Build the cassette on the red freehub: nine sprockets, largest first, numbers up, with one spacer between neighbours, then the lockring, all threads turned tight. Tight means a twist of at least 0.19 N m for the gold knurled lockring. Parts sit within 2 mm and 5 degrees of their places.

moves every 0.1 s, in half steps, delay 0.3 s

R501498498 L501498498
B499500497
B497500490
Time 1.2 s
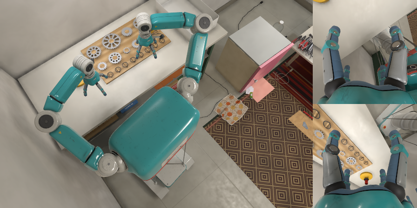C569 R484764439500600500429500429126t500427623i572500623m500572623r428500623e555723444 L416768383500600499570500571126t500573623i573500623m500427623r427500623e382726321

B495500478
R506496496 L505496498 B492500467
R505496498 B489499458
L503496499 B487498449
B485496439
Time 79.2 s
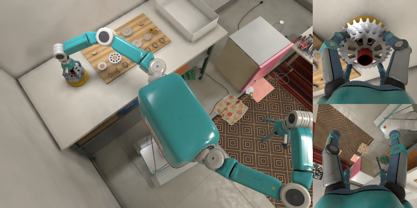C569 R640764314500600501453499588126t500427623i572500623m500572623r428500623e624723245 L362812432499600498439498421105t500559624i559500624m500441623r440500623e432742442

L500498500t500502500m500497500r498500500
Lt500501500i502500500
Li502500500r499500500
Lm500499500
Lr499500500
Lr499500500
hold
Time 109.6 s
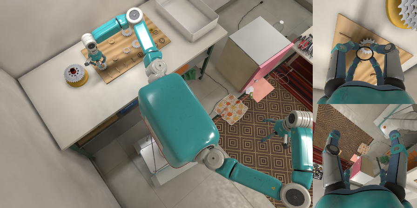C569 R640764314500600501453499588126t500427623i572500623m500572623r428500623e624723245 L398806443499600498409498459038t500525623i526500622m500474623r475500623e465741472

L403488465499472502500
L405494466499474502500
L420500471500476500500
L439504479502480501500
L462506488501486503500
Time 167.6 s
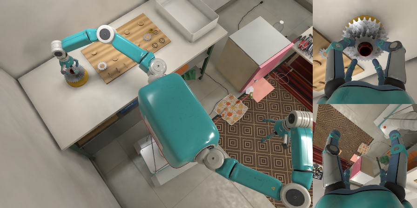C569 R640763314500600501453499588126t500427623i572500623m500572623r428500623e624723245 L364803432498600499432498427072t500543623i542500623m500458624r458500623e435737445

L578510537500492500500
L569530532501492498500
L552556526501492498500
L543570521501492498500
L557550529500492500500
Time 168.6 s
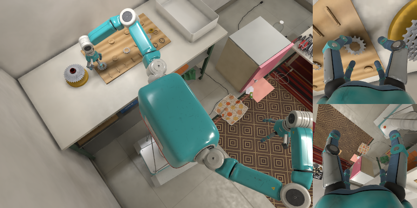C569 R640764314500600501453499588126t500427623i572500623m500572623r428500623e624723245 L400815449499600499444499417079t500546623i546500623m500454623r454500623e466739472

L502510501
L500504500
hold
hold
hold
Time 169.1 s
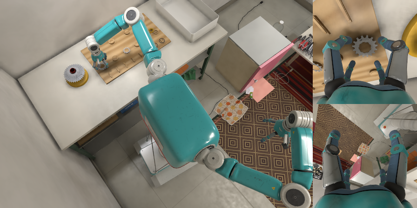C569 R640764314500600501453499588126t500427623i572500623m500572623r428500623e624723245 L403820451499600499447499415079t500546623i546500623m500454623r454500623e468739473

L500508500501502498500
L500520500501506498500
L498524499500508500500
L498522499500510500500
L500514500500508500500
L500510500500508500500
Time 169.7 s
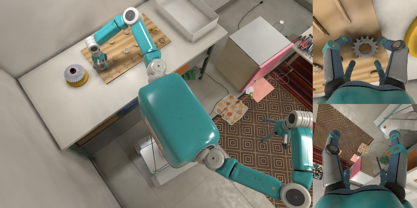C569 R640764314500600501453499588126t500427623i572500623m500572623r428500623e624723245 L403824451500600500444500417079t500546623i546500623m500454623r454500623e466739472

hold
hold
hold
Lt500495500i495500500m500505500r505500500
hold
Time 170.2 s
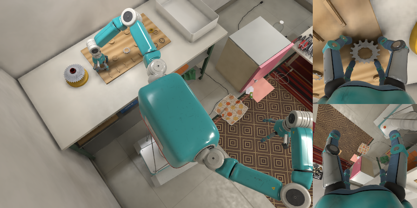C569 R640764314500600501453499588126t500427623i572500623m500572623r428500623e624723245 L403827451500600500440500420079t500546623i546500623m500454623r454500623e465739471

Lt500495500i495500500m500505500r505500500
Lt500495500i495500500m500505500r505500500
Lt500495500i495500500m500505500r505500500
Li495500499m500505499r505500499
Li496500499m500504499r504500499
hold
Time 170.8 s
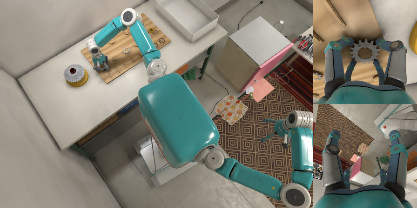C569 R640764314500600501453499588126t500427623i572500623m500572623r428500623e624723245 L403826451500600500440500420066t500539623i540500623m500460623r460500623e465739471

Lr503500500
hold
hold
L498490499
L498480499
L496468496
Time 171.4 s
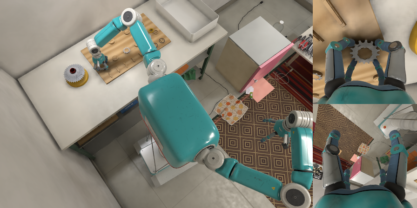C569 R640764314500600501453499588126t500427623i572500623m500572623r428500623e624723245 L403826451500600500440500420064t500538623i538500623m500462623r461500623e465739471

L485458490
L457458479
L430462465
L420462458
L424458460
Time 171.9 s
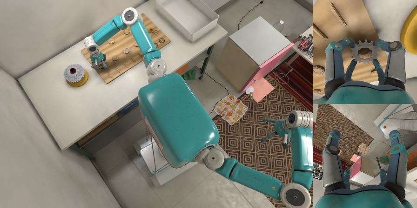C569 R640764314500600501453499588126t500427623i572500623m500572623r428500623e624723245 L399818449500600499440499420064t500538623i538500623m500462623r461500623e463739470

L436444466500502500500
L444432470
L434452467
L421482461
L428500462
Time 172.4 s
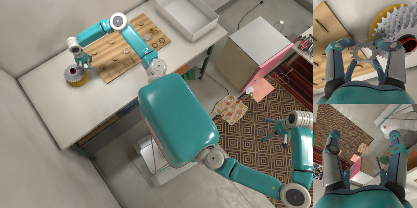C569 R640764314500600501453499588126t500427623i572500623m500572623r428500623e624723245 L380804439500600499439500421064t500538623i538500623m500462623r461500623e448736459

L444504470501502503500
L464506482e470504458
L479506492499500502500
L490502497
L497502501
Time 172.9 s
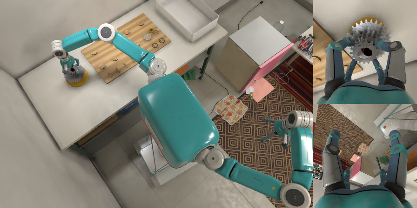C569 R640764314500600501453499588126t500427623i572500623m500572623r428500623e624723245 L364803430500600499438499421064t500538623i538500623m500462623r462500623e434737443

hold
hold
hold
L501500498513500502500
L501502498524500505500
L501504498529500505500
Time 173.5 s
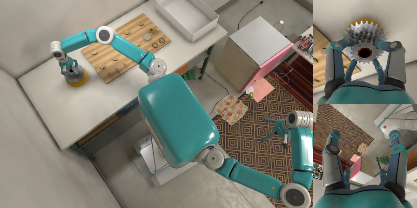C569 R640764314500600501453499588126t500427623i572500623m500572623r428500623e624723245 L362804430499600499439499421064t500538623i538500623m500462623r462500623e433738442

L500504500525500504500
L499506502515500501500
L500504504e500510504
L500502504e501510507
L500500509
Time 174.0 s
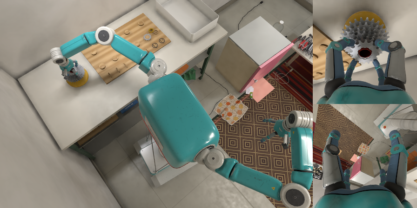C569 R640764314500600501453499588126t500427623i572500623m500572623r428500623e624723245 L362806430496598519438512422064t500538623i538500623m500462623r462500623e432736439

L499500506
L499498506497500501500
L500498504489500499500t500497499i497501500m500502500r503501499
L500500504479500496500i497501500r503501499
L498500504475500496500t500497499i497501500r503501499
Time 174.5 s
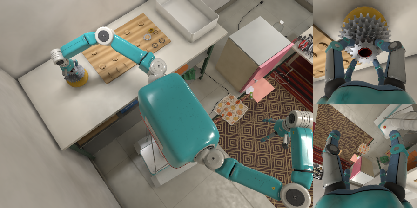C569 R640764314500600501453499588126t500427623i572500623m500572623r428500623e624723245 L362806432496598519438513422064t500539623i538500623m500462623r462500623e432737441

L500502504474500498500i496501500r503501500
L500500500483500498500i496501500r503501500
L501500498i496501500r503501500
Li496501500r503501500
Li497501500r503501500
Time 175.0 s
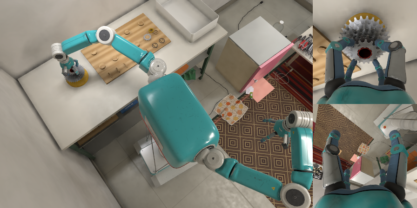C569 R640764314500600501453499588126t500427623i572500623m500572623r428500623e624723245 L362807432498600500439499421064t500539623i539500623m500462623r462500623e433739443

Li497501500r503501500
Li497501499r504501499
Li497501499r504501499
Li497501499r504501499
L499500497i497501500r503501500
L499502497i497501500r503501500
L500502500i498501500m500502500r503501500
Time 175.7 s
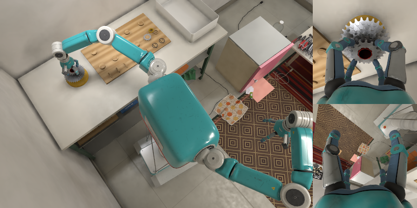C569 R640763314500600501453499588126t500427623i572500623m500572623r428500623e624723245 L362807432499600499439499421064t500538623i538500623m500462623r462500623e433740443

L500500500t500499500i499500500m500501500r501500500
Lt500501500i501500500m500499500r499500500
Lt500503500i502500500m500498500r498500500
Lt500504500i504500500m500497500r497500500
Lt500504500i505500500m500496500r496500500
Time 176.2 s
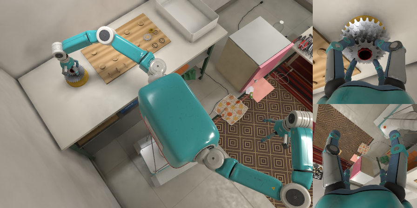C569 R640764314500600501453499588126t500427623i572500623m500572623r428500623e624723245 L362808432499600499439499421064t500539623i539500624m500461623r461500623e433740443

Lt500503500m500496500
Lt500502500
hold
Lr499500500
hold
hold
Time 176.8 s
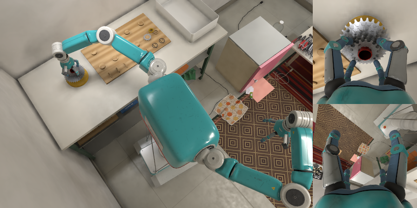C569 R640764314500600501453499588126t500427623i572500623m500572623r428500623e624723245 L362808431499600499439499421075t500544623i544500623m500456623r456500623e433740443

L500482500t500492501i492500500m500508500r509500500
L504468502t500497500i495500499m500505499r505500499
L519464507500502500500t500488498i482500496m500518496r518500496
L540468518500504500500t500495500i495500500m500505500r505500500
L568478534500508500500t500496500i497500501m500503501r503500501
L590488543498514499500t500494499i492500499m500508499r508500499
L600494545498516499500t500485496i479500493m500522493r521500493
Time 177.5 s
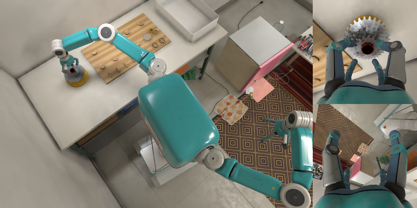C569 R640763314500600501453499588126t500427623i572500623m500572623r428500623e624723245 L367801434498600500437499422052t500534622i531500622m500468621r469500621e438737448

L600500545500518500500t500501501i502500501m500499501r498500501
L598504546501520498500
L598508546499522497500t500508502i512500503
L599512547499524497500r494500501e597526548
L600512545501524498500i502500500
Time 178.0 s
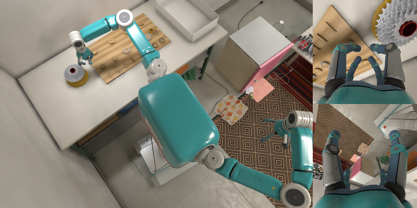C569 R640764314500600501453499588126t500427623i572500623m500572623r428500623e624723245 L393801446498600500426498433044t500530623i528500622m500473622r473500622e462738470

L598514545501526498500
L598516546499526497500
L596516546498526499500
L598516546500526500500
L598516546501528498500
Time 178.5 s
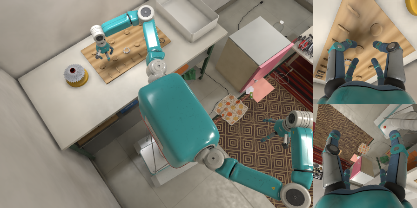C569 R640764314500600501453499588126t500427623i572500623m500572623r428500623e624723245 L421805459499600500412499452052t500533623i533500623m500468623r467500623e490744479

L597516544501528498500e605512487
L596516546501526498500
L599516547498526499500
L598514546500524500500
L597512544501524498500
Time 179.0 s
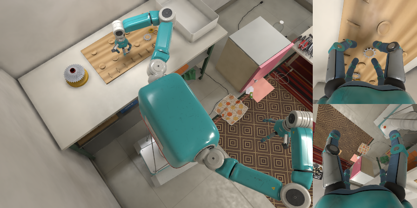C569 R640764314500600501453499588126t500427623i572500623m500572623r428500623e624723245 L451811473499600500402499479052t500533623i533500623m500467623r467500623e520747477

L596510546501522498500
L598508549500522500500
L599508547500520500500
L595508543501518498500
L574512535501516498500
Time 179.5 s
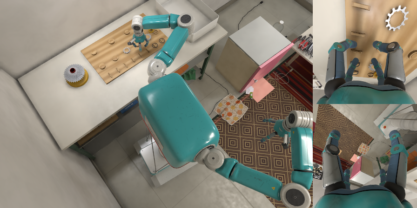C569 R640764314500600501453499588126t500427623i572500623m500572623r428500623e624723245 L475814485499600500400499499052t500533623i533500623m500467623r467500623e544748465

L552518526499512497500
L527520513498506499500
L507518504500502500500
L500510500
L498504499
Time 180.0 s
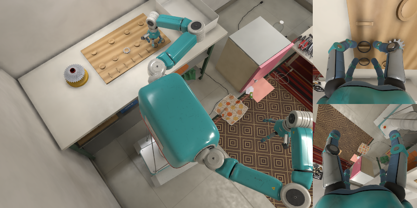C569 R640764314500600501453499588126t500427623i572500623m500572623r428500623e624723245 L493819493499600499401500512052t500533623i533500623m500467623r467500623e554750456

hold
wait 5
L496496498
hold
L498498499
hold
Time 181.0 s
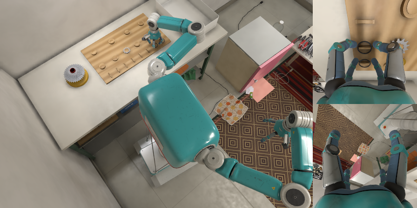C569 R640764314500600501453499588126t500427623i572500623m500572623r428500623e624723245 L493821493499600499401500512052t500533623i533500623m500467623r467500623e554751456

L500500500
L501508498
L499516497
L499520497
L498520499
L498516499
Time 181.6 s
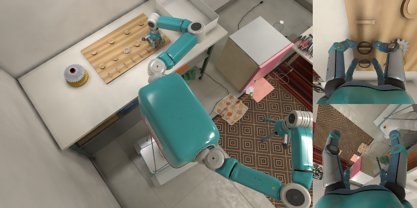C569 R640764314500600501453499588126t500427623i572500623m500572623r428500623e624723245 L493823493499600499401500512052t500533623i533500623m500467623r467500623e554752456

L500510500
hold
hold
Lt500496500i496500500m500505500r504500500
L498498499i495500500m500506500r505500500
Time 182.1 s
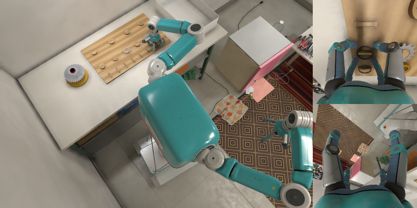C569 R640764314500600501453499588126t500427623i572500623m500572623r428500623e624723245 L494827493499600499401499512052t500533623i533500623m500467623r467500623e554755457

Lt500495500i495500500r505500500
Lt500496500i495500500m500506500r505500500
Lt500496500i495500500r505500500
Lt500499500i497500499m500504499r503500499
Lt500498499i497500499m500505498r504500499
hold
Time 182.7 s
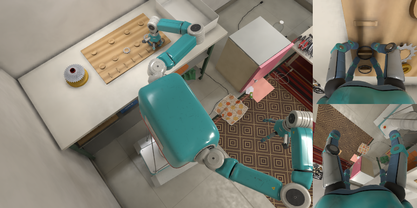C569 R640764314500600501453499588126t500427623i572500623m500572623r428500623e624723245 L493827493499600499401500512040t500527623i527500623m500474624r473500623e554755457

Lm500503499r503500499
hold
hold
L498490499
L498480499
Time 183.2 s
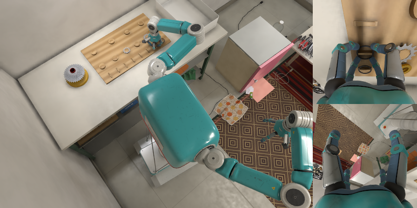C569 R640764314500600501453499588126t500427623i572500623m500572623r428500623e624723245 L493827493499600499401500512038t500527623i526500623m500475623r474500623e554755457

L493466496
L484456492
L455458478
L426464465500496500500
L410476457500492500500
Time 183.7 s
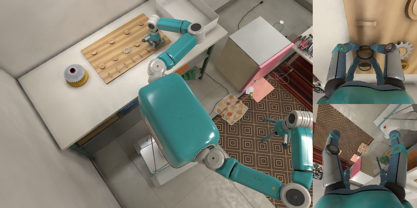C569 R640764314500600501453499588126t500427623i572500623m500572623r428500623e624723245 L492822492499600499401499512038t500527623i526500623m500475623r474500623e554751457

L404486454500488500500
L406490455500484500500
L406488455500482500500
L406488455500482500500
L407486454499480502500
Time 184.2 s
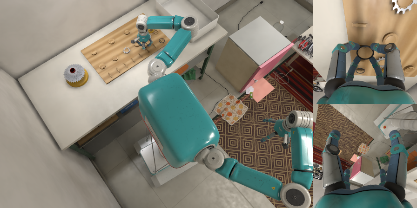C569 R640764314500600501453499588126t500427623i572500623m500572623r428500623e624723245 L471815482500600500400500505038t500527623i526500623m500475623r474500623e539749468

L408484456499478502500
L406484455500478500500
L407484454500476500500
L406484455500476500500
L406482455499474502500
